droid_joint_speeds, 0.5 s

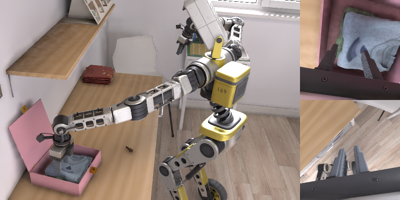R joints 125 66 -108 126 -85 83 -124, 394 -248 251, 30 2 -95, 6 -100 0, 18. L joints 56 84 -68 35 99 -77 -27, 275 755 80, 7 3 -100, 41 -91 -1, 50. Torso joints 340. Base. Camera -556 1301 1002, 51 -68 -53, -78 -63 6

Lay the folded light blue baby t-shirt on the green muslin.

[0.00, 0.00, 0.00, 0.00, 0.00, 0.00, 0.00, 0.83, -0.05, 0.60, -0.01, 0.97, 0.17, 0.21, 0.42, 0.54, 0.000, 0.000, 0.000, 0.000]
